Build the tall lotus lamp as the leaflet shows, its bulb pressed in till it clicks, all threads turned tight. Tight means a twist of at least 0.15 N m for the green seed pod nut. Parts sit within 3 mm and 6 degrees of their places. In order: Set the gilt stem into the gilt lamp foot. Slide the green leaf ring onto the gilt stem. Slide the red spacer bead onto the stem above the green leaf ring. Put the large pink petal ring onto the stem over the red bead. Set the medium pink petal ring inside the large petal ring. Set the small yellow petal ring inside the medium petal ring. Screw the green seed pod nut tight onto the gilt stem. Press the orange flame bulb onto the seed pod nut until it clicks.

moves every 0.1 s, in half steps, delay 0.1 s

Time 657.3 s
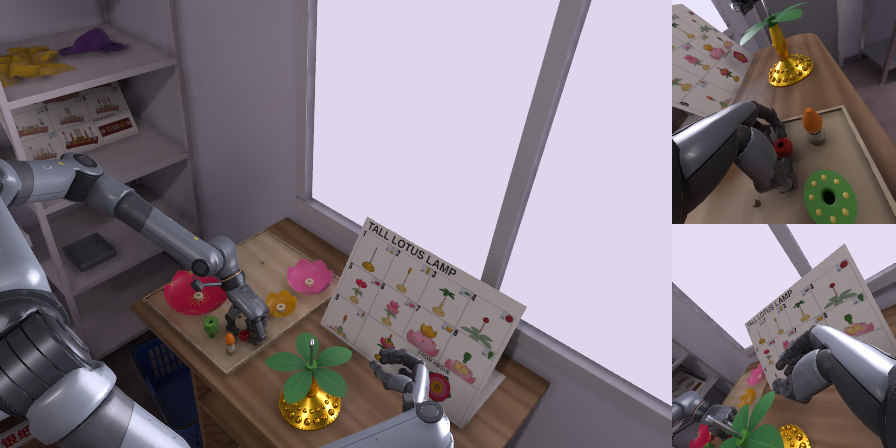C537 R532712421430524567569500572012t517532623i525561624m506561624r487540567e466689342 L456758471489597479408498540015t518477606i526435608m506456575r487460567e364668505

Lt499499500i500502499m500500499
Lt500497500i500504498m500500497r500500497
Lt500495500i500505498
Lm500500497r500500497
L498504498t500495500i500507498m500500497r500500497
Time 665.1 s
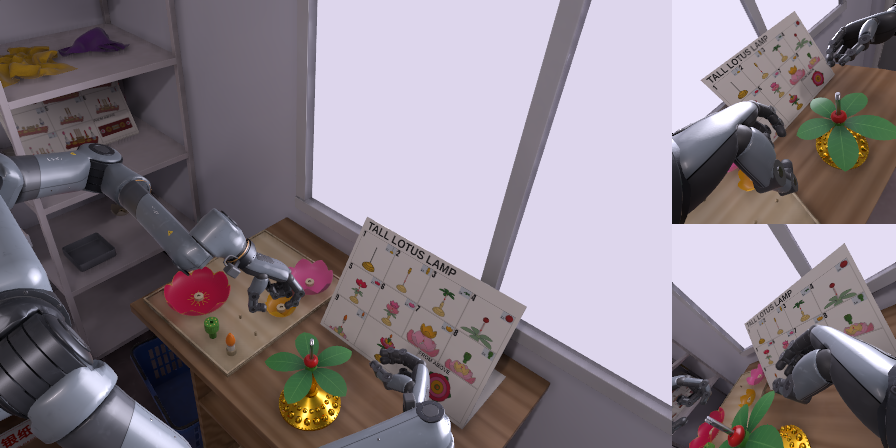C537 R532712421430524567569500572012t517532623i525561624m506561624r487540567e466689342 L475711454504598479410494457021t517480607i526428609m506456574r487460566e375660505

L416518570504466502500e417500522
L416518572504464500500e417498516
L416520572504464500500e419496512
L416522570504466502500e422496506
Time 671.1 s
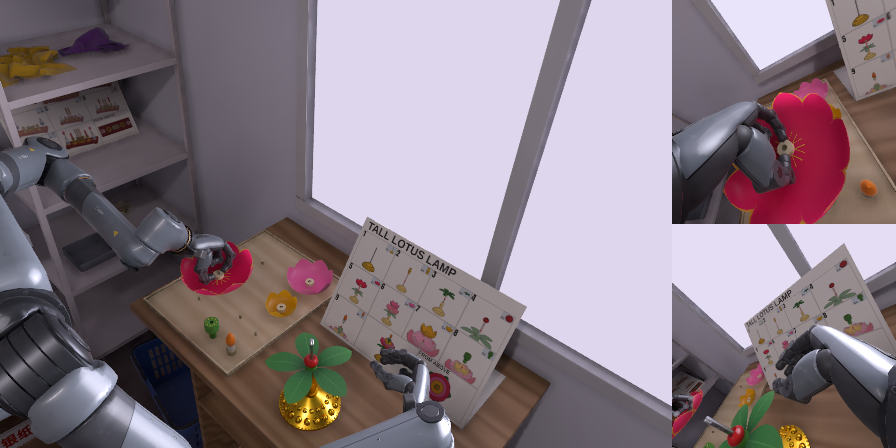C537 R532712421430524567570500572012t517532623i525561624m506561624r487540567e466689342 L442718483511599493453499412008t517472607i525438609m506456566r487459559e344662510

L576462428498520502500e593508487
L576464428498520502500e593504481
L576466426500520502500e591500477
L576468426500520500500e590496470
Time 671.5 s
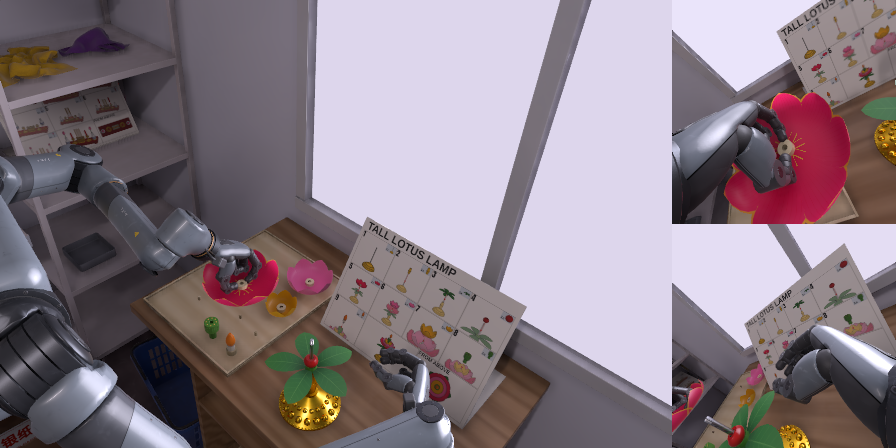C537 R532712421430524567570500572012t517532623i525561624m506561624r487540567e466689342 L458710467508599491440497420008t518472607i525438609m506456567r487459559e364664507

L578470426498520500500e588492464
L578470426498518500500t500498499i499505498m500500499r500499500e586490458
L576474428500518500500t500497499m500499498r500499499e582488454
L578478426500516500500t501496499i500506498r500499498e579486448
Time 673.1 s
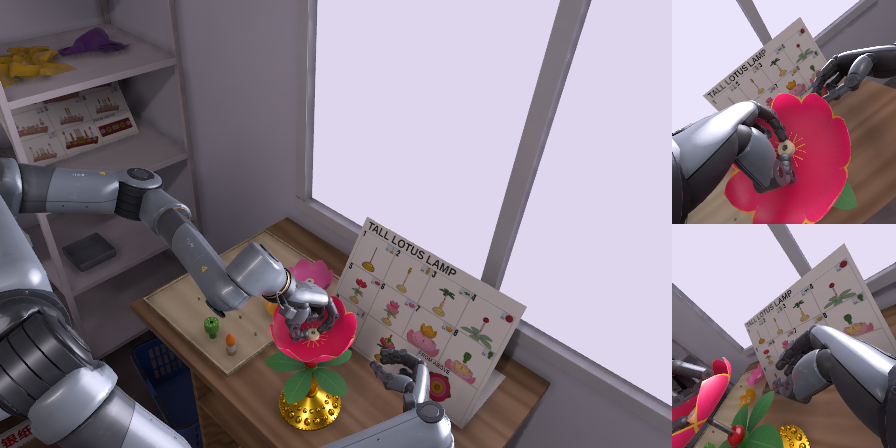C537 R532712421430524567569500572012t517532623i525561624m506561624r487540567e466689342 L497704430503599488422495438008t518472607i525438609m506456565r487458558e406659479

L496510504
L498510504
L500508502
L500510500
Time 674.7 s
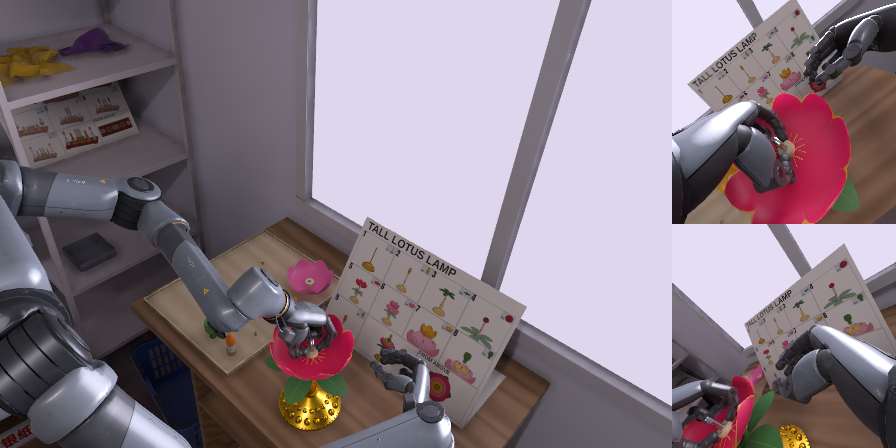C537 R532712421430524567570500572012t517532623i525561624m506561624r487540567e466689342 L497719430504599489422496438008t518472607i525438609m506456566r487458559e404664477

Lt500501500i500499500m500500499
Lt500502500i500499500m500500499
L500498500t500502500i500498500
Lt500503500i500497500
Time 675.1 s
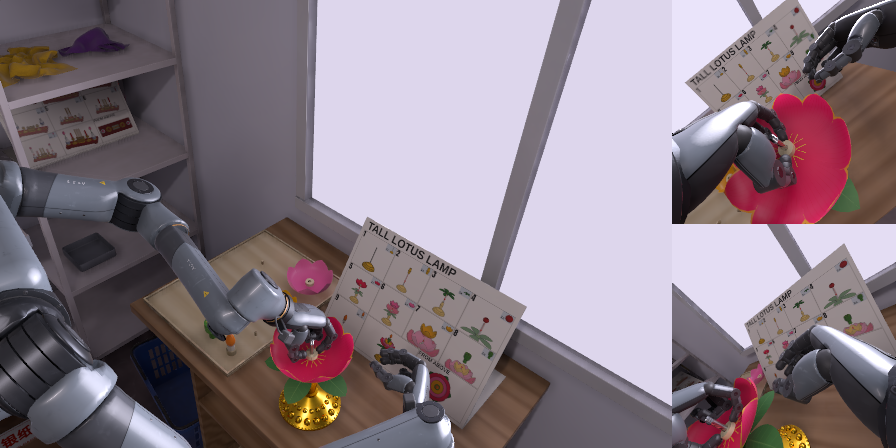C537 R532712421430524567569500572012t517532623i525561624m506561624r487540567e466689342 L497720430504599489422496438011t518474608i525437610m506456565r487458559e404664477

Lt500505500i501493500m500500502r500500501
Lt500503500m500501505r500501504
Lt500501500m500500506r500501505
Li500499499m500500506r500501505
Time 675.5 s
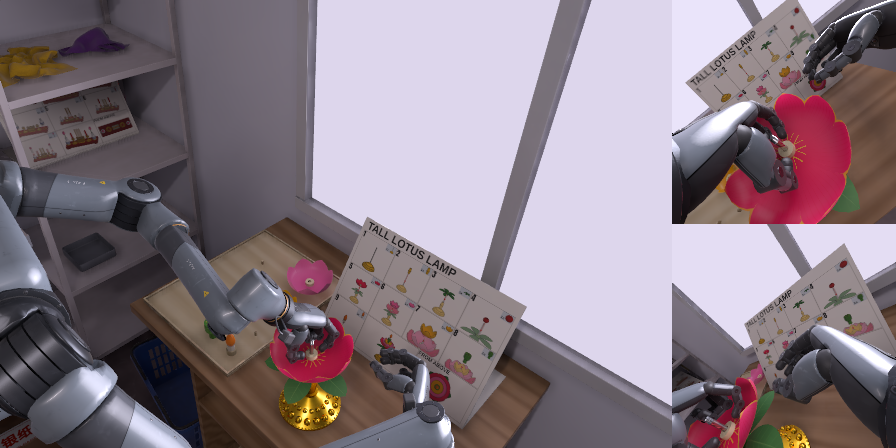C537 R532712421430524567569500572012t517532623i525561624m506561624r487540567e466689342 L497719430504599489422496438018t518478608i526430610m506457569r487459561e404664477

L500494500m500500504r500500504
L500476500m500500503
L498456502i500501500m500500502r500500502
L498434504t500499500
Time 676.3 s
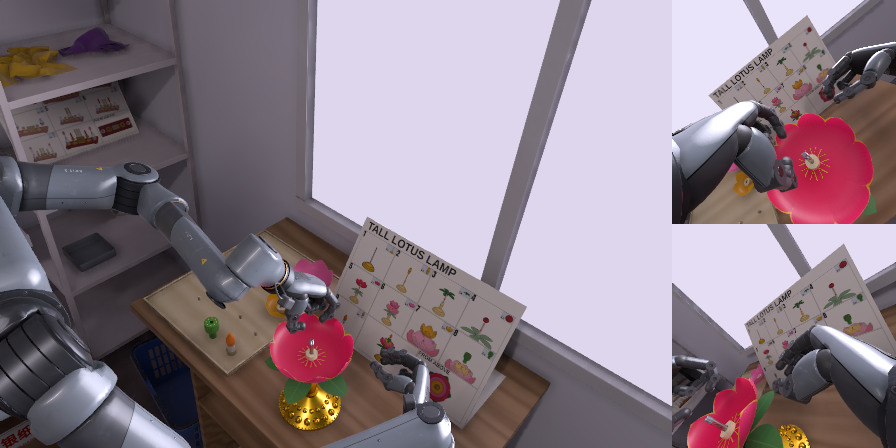C537 R532712421430524568569500572012t517532623i525561624m506561624r487540567e466689342 L496703438504599490422496438016t518477608i526431609m506456575r487460567e403658483

L493506602500506500500
L491514604502506500500
L491518600502508500500e456494542
L493522598500508500500e456494538
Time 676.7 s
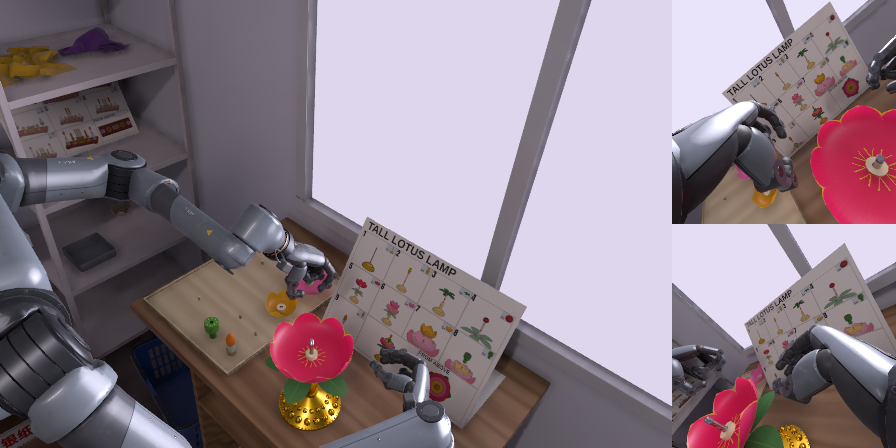C537 R532712421430524567569500572012t517532623i525561624m506561624r487540567e466689342 L495704460503599490419496442016t518477608i526431609m506456575r487460567e394658493

L493524600500508500500e458498532
L493526600502508498500e461500526
L491528598502508498500e465500522
L491530598502508500500e469500518
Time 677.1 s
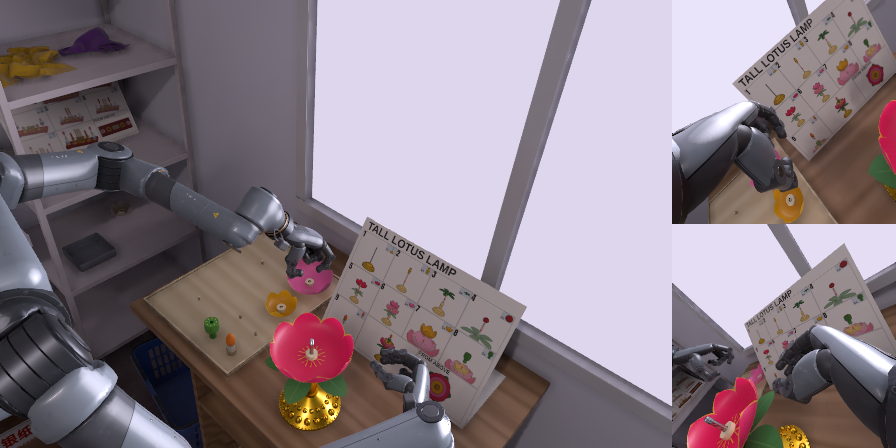C537 R532712421430524567570500572012t517532623i525561624m506561624r487540567e466689342 L493710482503599490415497447016t518477608i526431609m506456575r487460567e385657501

L493532596500508500500e477502513
L493534594500508500500e482502509
L493538594502508500500e488502505
L493542592502506498500e494504502
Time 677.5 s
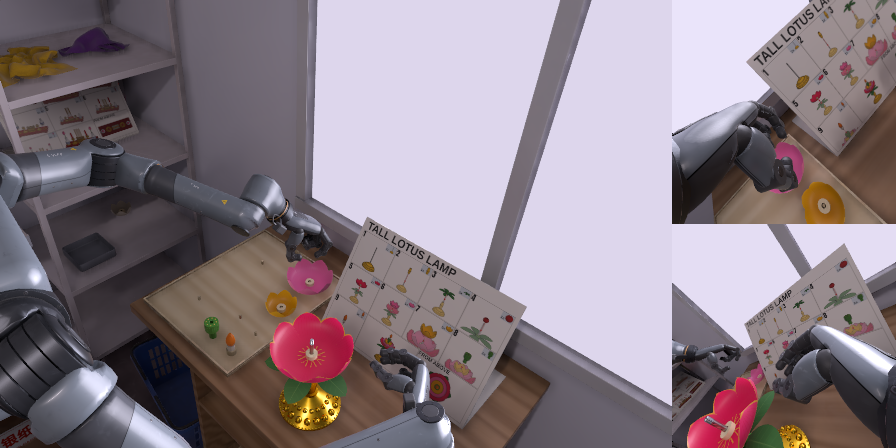C537 R532712421430524567570500572012t517532623i525561624m506561624r487540567e466689342 L492717502502600490412497452016t518477608i526431609m506456575r487460567e379657504

L494546588500506498500
L494554582
L497558566502502500500
L500556540
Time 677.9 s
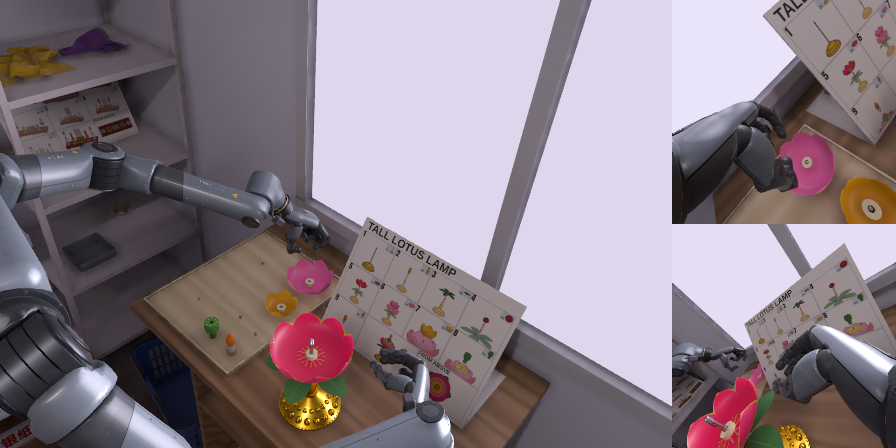C537 R532712421430524567570500572012t517532623i525561624m506561624r487540567e466689342 L491728521502600490410497456016t518477608i526431609m506456575r487460567e380659503

L501544518
L500522504
hold
hold
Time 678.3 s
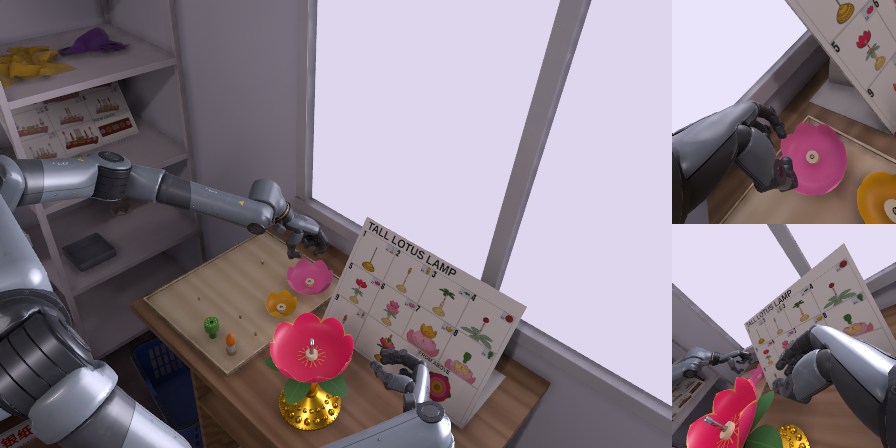C537 R532712421430524567570500572012t517532623i525561624m506561624r487540567e466689342 L491736525502600491410498456016t518477608i526431609m506456575r487460567e383662499

hold
L504518494
L509540486500502500500
L511556483
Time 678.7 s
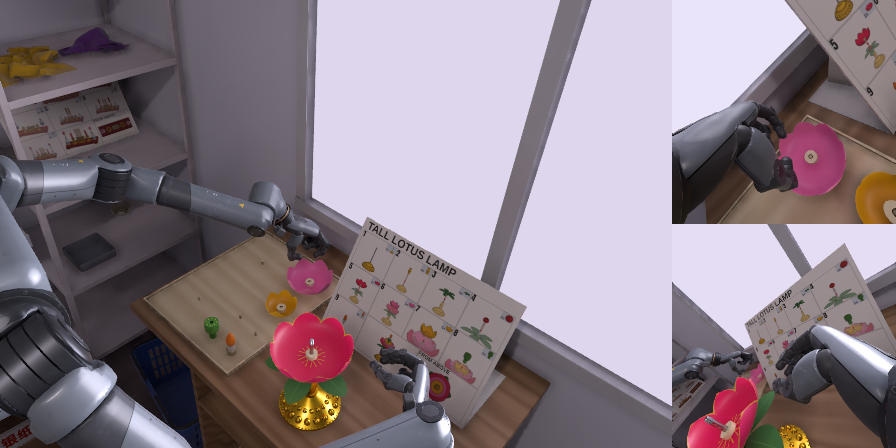C537 R532712421430524567569500572012t517532623i525561624m506561624r487540567e466689342 L491738524502600491410498456016t518477608i526431609m506456575r487460567e384663499

L509564484
L507564488
L502554494
L500540498
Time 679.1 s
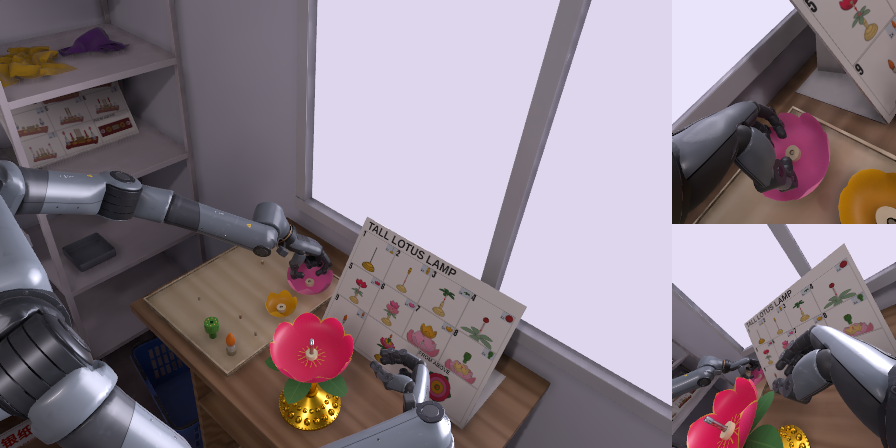C537 R532712421430524567570500572012t517532623i525561624m506561624r487540567e466689342 L493751521502600491410498457016t518477608i526431609m506456575r487460567e390669491

L500528500500500500500
L500514500
hold
hold
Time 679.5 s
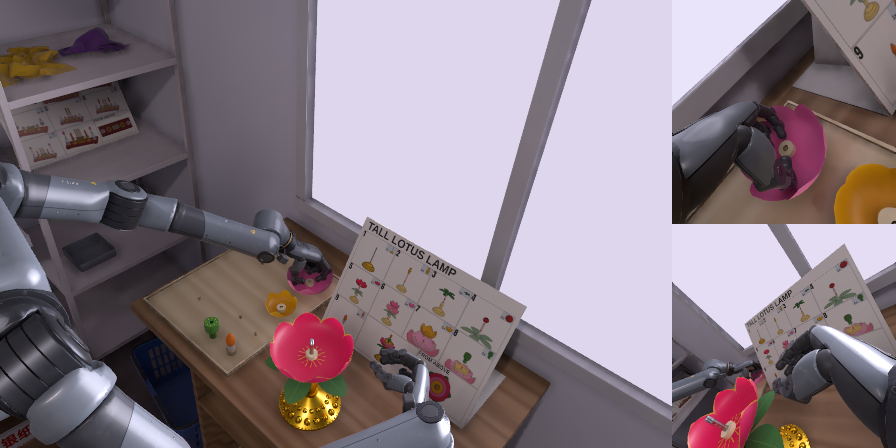C537 R532712421430524567569500572012t517532623i525561624m506561624r487540567e466689342 L493755521502600491410498457014t518475607i526431609m506456575r487460567e394671485

Lt499500500i500503500
Lt500497500i500505500
hold
Lt500497500i499505500
Lt500502500i499505500
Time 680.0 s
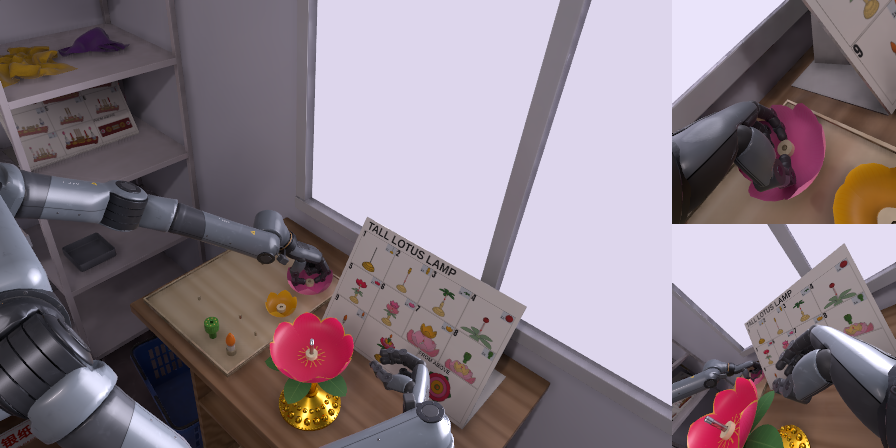C537 R532712421430524567569500572012t517532623i525561624m506561624r487540567e466689342 L493756521502600491410498457010t517472607i526436609m506456575r487460567e394671485

Lt500502500i500501500
Lt501499499i500502498m500500499r500500499
Lt501495498i500504497m500500497r500500497
Lt501494498i500505497
L498500500t501494499i500506498m500500497r500500497
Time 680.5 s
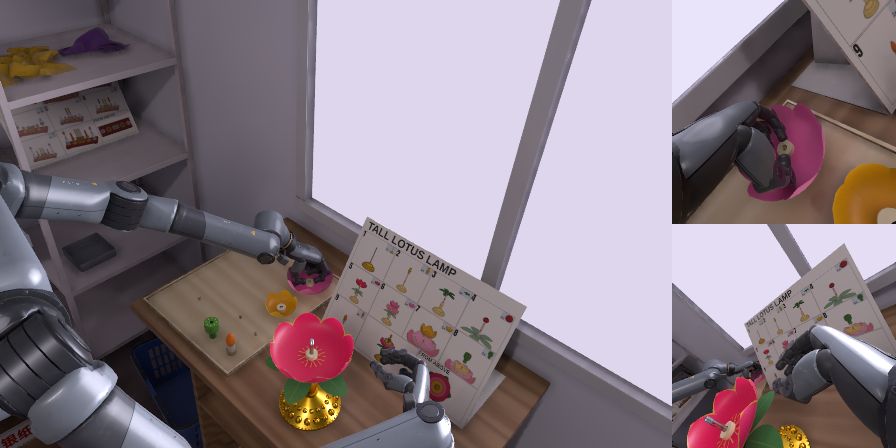C537 R532712421430524567569500572012t517532623i525561624m506561624r487540567e466689342 L493756521502600491410498457008t517472606i525437608m506456573r487460565e394671485

L500496500i500507498m500500497r500500497
L500490500m500500497r500500497
L500484500m500500497r500500497
L498480500t501493498i499507497m500500497r500500497
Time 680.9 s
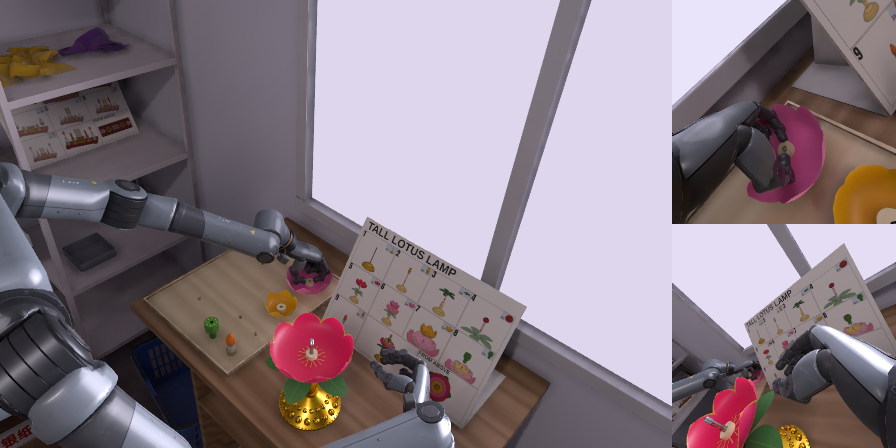C537 R532712421430524567569500572012t517532623i525561624m506561624r487540567e466689342 L493755521502600491410498457007t517471607i525439609m506456569r487460561e393671486

L498474500
L500466500m500500497r500499497e483480529
L502456500e483476529
L500446500e480474531
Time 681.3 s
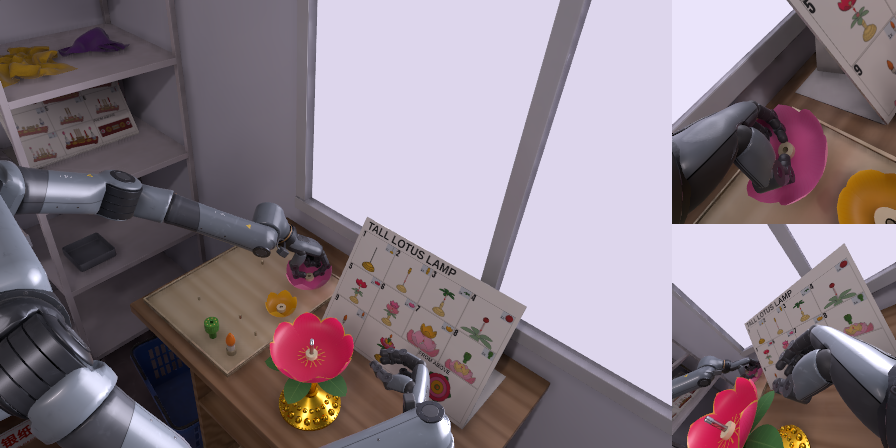C537 R532712421430524567569500572012t517532623i525561624m506561624r487540567e466689342 L493749521502600491410498457007t517471608i525439609m506456566r487459558e390669491

L500444500m500499498r500499499
L500464500
hold
hold
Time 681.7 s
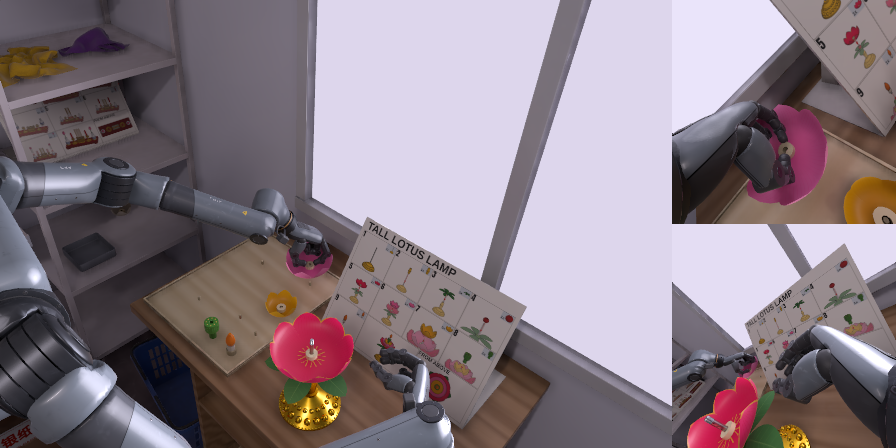C537 R532712421430524567569500572012t517532623i525561624m506561624r487540567e466689342 L493740521502600491410498457007t517471608i525439609m506455564r487458557e386664496

hold
L500500500
L498496498
L495476486
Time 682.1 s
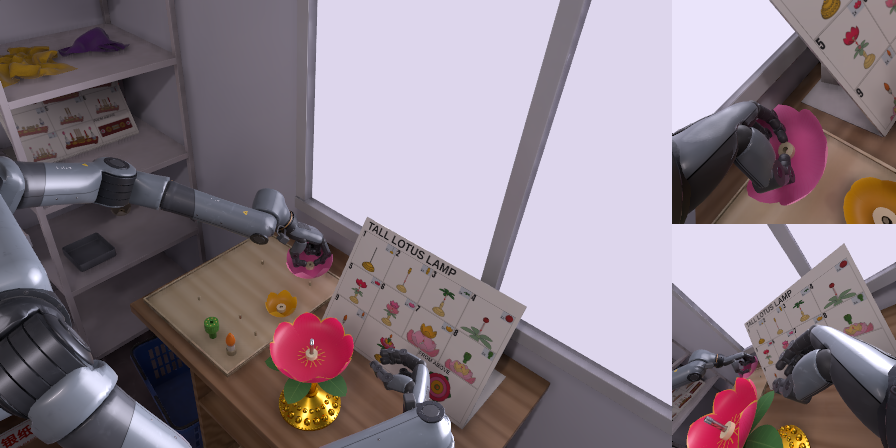C537 R532712421430524567569500572012t517532623i525561624m506561624r487540567e466689342 L493740521502600491410498457008t517471608i525439609m506455564r487458557e386664496

L489454471
L487438447
L488434425
L492436412498502502500
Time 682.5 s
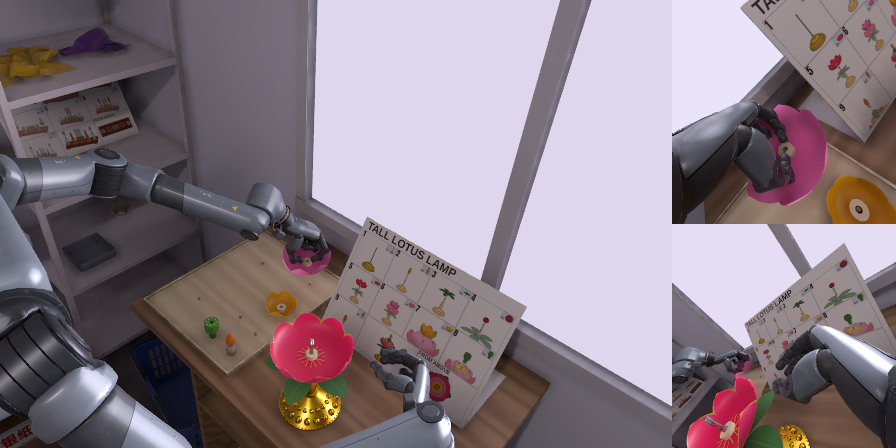C537 R532712421430524567569500572012t517532623i525561624m506561624r487540567e466689342 L491730512502600491410498457008t517471608i525439609m506455564r487458557e381662501

L497444406496502504500e498480510
L499450402498500506500e510482502
L501452400498500506500e516484497
L503454400498500504500e524490491
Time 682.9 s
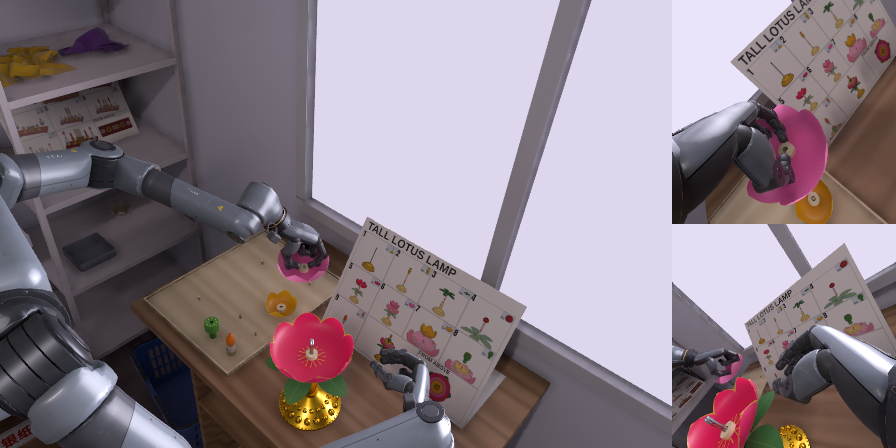C537 R532712421430524567569500572012t517532623i525561624m506561624r487540567e466689342 L490718492499600490410495457008t517471608i525439609m506455564r487458557e379658504

L503456398496500504500e531490488
L505458396496500506500e537490482
L507462398e543490476
L511464396498500504500e548490470
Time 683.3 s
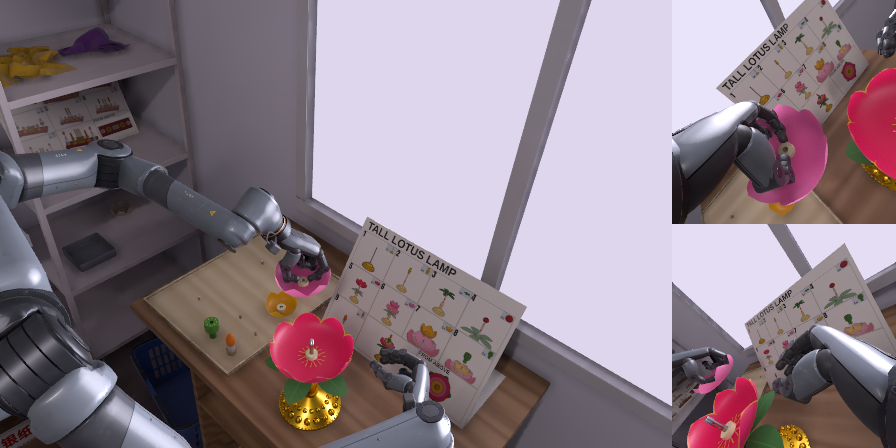C537 R532712421430524567569500572012t517532623i525561624m506561624r487540567e466689342 L491708470496599488410491457008t517471608i525439609m506455564r487458557e385656501

L511466396498500506500e552490465
L513468395e554490459
L515472397498502504500e552490455
L517482401e551492450
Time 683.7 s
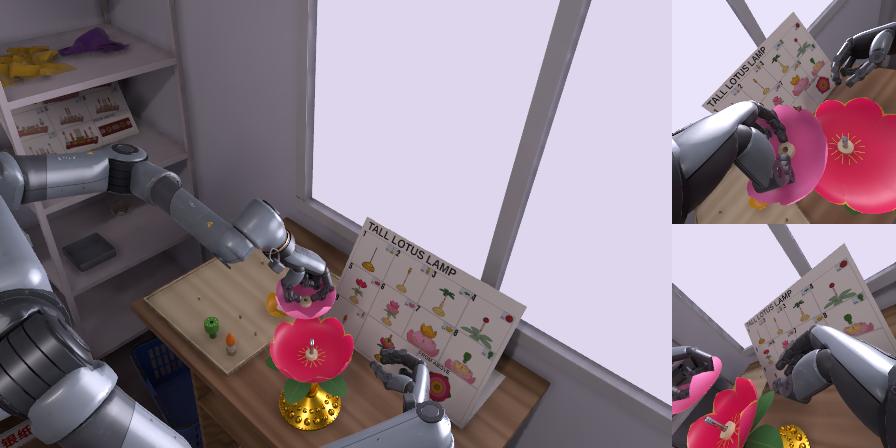C537 R532712421430524567569500572012t517532623i525561624m506561624r487540567e466689342 L493701447493599487410488457008t517471608i525439609m506455564r487458557e395654494

L517492409498500502500
L513508437
L510520464
L505516486
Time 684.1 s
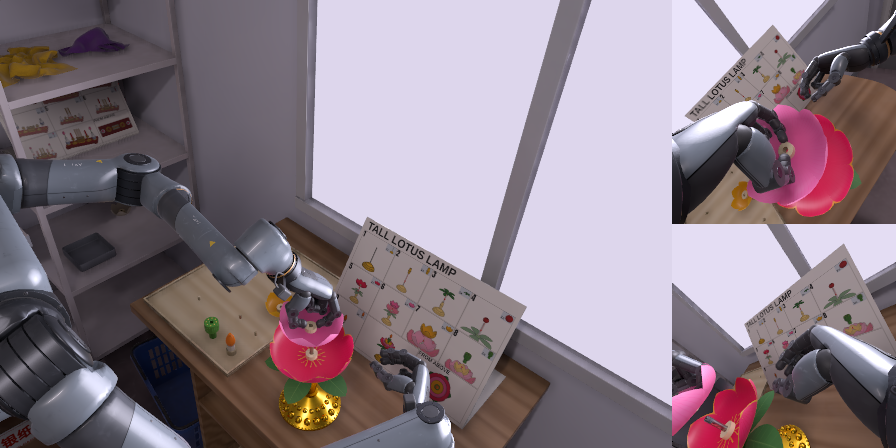C537 R532712421430524568570500572012t517532623i525561624m506561624r487540567e466689342 L497701431492599486411487457008t517471608i525439609m506455564r487458557e405653483

L500506498
hold
hold
L500506500
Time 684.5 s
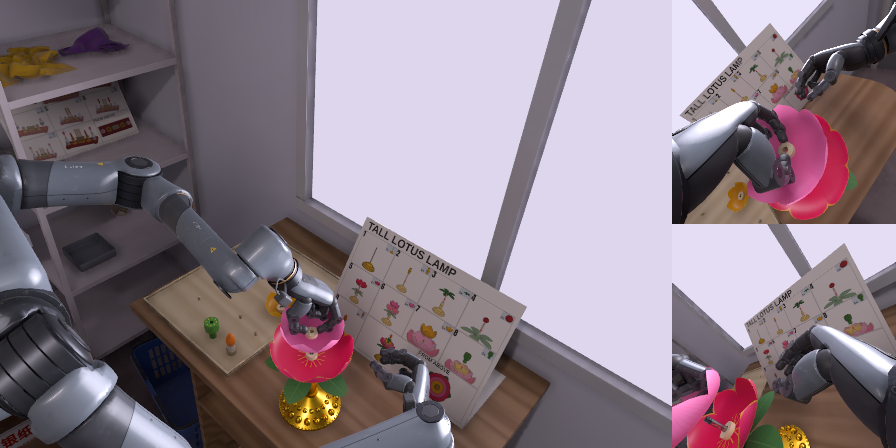C537 R532712421430524567569500572012t517532623i525561624m506561624r487540567e466689342 L497702430492599486410487458008t517471608i525439609m506455564r487458557e406654482

L500514502
L500516502498500500500
L500512502
L500510500
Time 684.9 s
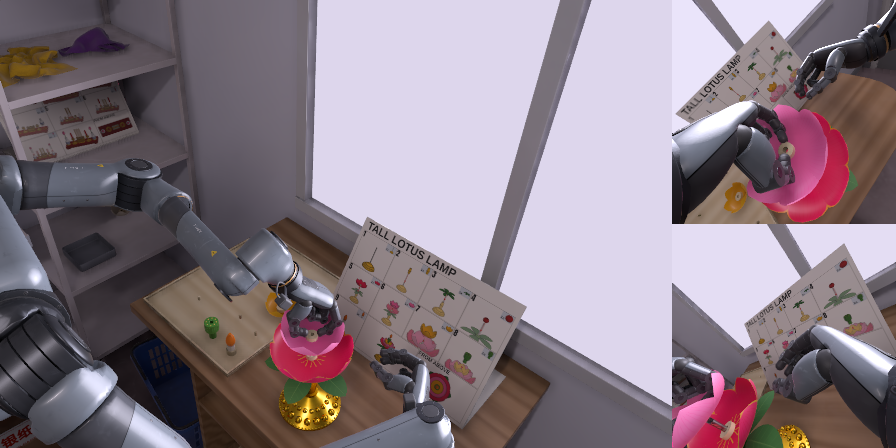C537 R532712421430524567569500572012t517532623i525561624m506561624r487540567e466689342 L497705430492599485410486458008t517471608i525439609m506455564r487458557e405655482

L500508500
L500506500
hold
hold
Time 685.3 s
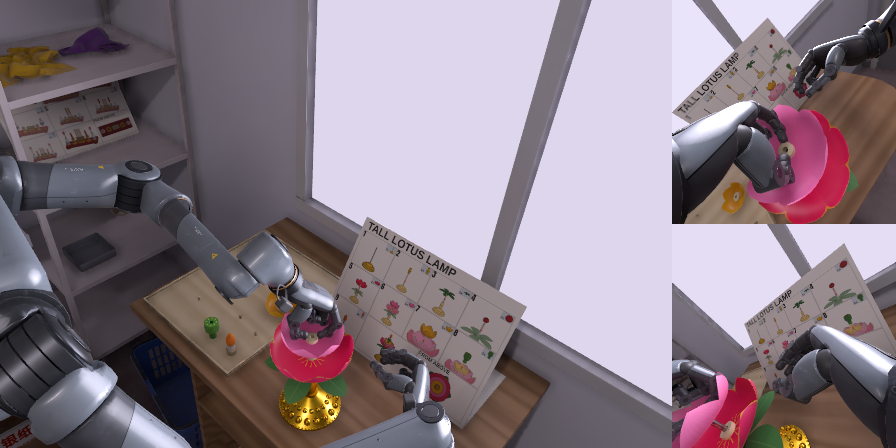C537 R532712421430524567569500572012t517532623i525561624m506561624r487540567e466689342 L497707430492599485410486458008t517471608i525439609m506455564r487458557e405656482

hold
L498518500
L498536500
L500540500
L500534500t501494497i499505498r500499500
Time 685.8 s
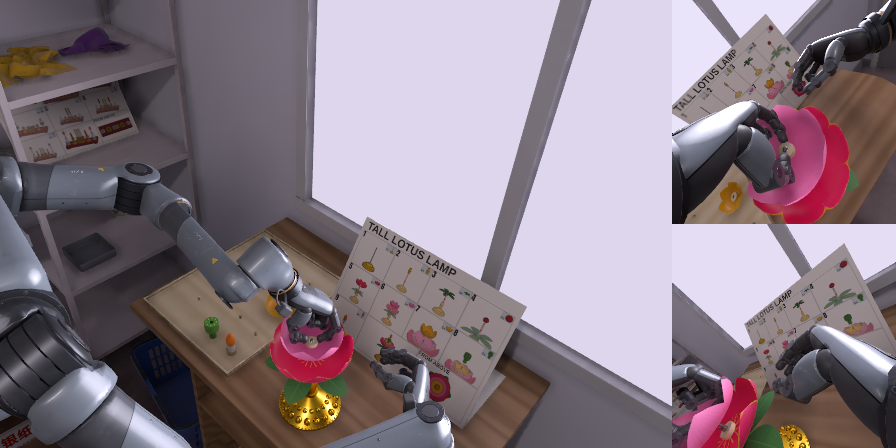C537 R532712421430524567569500572012t517532623i525561624m506561624r487540567e466689342 L497710430492599485410486458007t517471608i525439609m506455564r487458557e405658481

Lt501498499i500502499r500499500
L498500500t500501500i500499500r500501500
Lt500502500r500501500
L500498500t500503500i500498500
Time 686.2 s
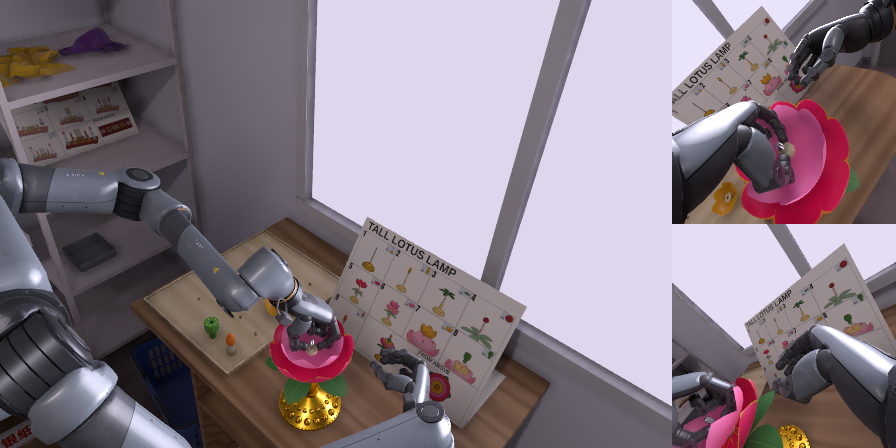C537 R532712421430524567569500572012t517532623i525561624m506561624r487540567e466689342 L497715430492599485410486458008t517471608i525439609m506455564r486457557e404660480

Lt500504500i500495500m500500502r500500502
Li500494500m500501505r500501505
Lt500501500m500500506r500502506
L500496500i500498500m500500506r500501506
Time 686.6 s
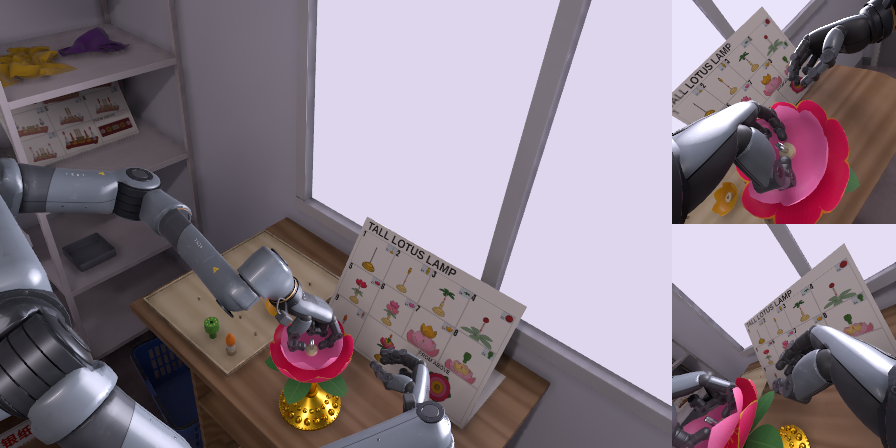C537 R532712421430524567569500572012t517532623i525561624m506561624r487540567e466689342 L497715430492599485410486458014t517475608i526434609m506456566r487458559e404660480

L498478500t501500500m500500506r500500505e504484504
L498456502t500503500i500497500
L498432508t501508500i501492500m500500503r500500502
L489420515500498500500t500513505i501487505
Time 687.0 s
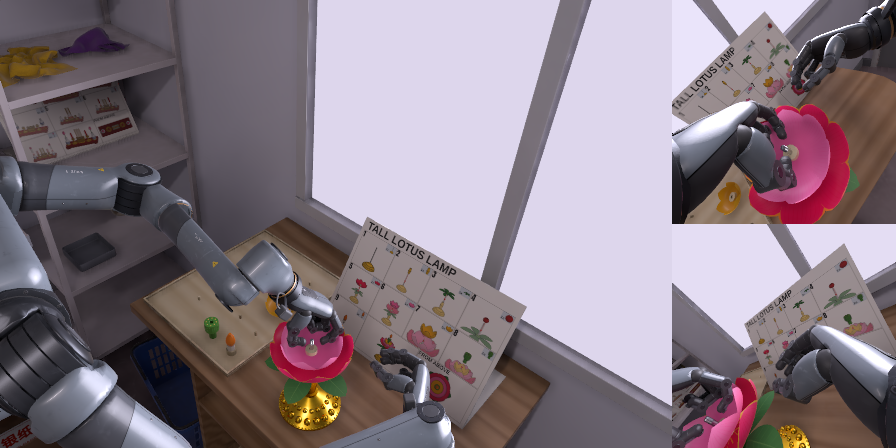C537 R532712421430524567569500572012t517532623i525561624m506561624r487540567e466689342 L497710430492599485410487458015t517476608i526432609m506456573r487459565e405657481

L474440549500490498500t500516511i501484512m500500501
L458474580500480496500t499517515i501483515e451496560
L453500592498470494500t500518511i502483510e441508559
L454514588498466492500t500513505i501491504e441516549
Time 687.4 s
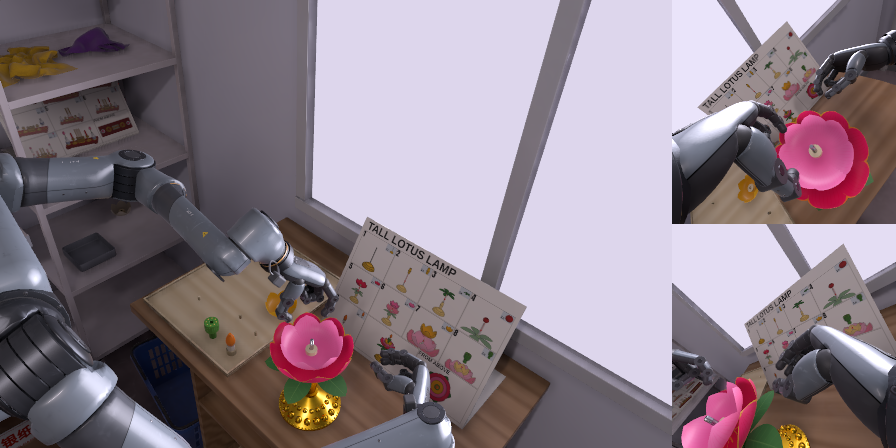C537 R532712421430524567569500572012t517532623i525561624m506561624r487540567e466689342 L492698440495599485414488451042t517493619i527413621m506456575r487460566e399654490

L458522578498464492500i501493501e446520537
L462524570500462492500t500504500
L465524566500462492500
L465526564498464492500
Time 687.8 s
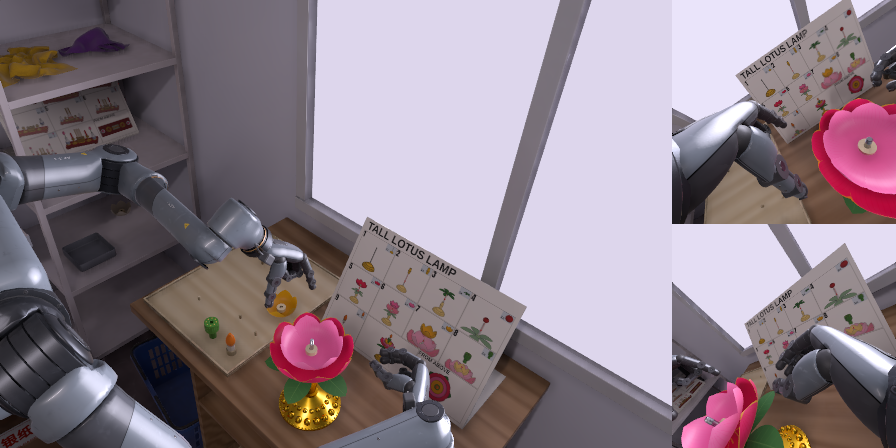C537 R532712421430524567569500572012t517532623i525561624m506561624r487540567e466689342 L483701457506598484430493429062t517506624i528400625m506456575r487460566e387658499

L467528564498464492500
L467530564498464492500e461516514
L467532564500464492500e461514512
L467534564500464494500e462518508
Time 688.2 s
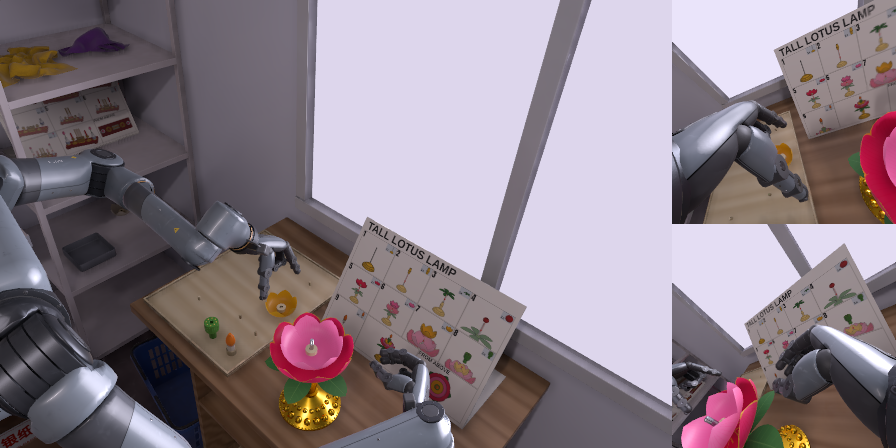C537 R532712421430524567569500572012t517532623i525561624m506561624r487540567e466689342 L476707471517598486451496413063t517508623i528400625m506456575r487460566e377663503

L467540566498462492500e462520506
L468546571498464492500
L470558573498468492500
L477564567500472494500
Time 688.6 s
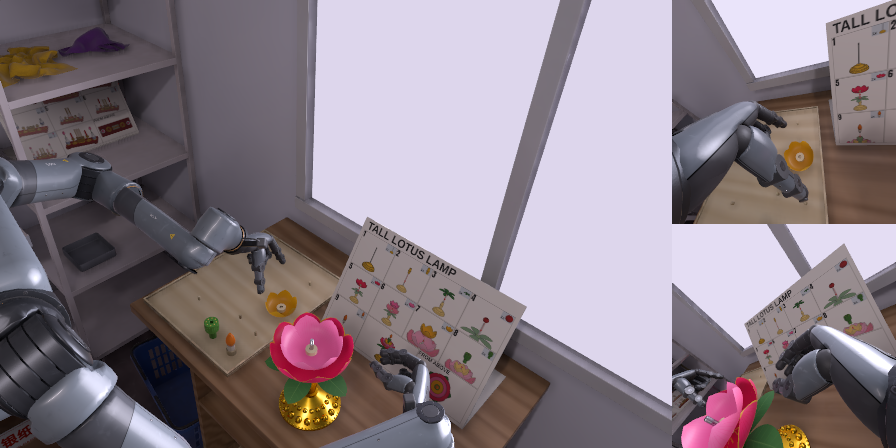C537 R532712421430524567569500572012t517532623i525561624m506561624r487540567e466689342 L470716486526596491477497403063t517508623i528400625m506456575r487460566e369667504

L488562547500482498500
L499552524
L504530508e502504498
hold
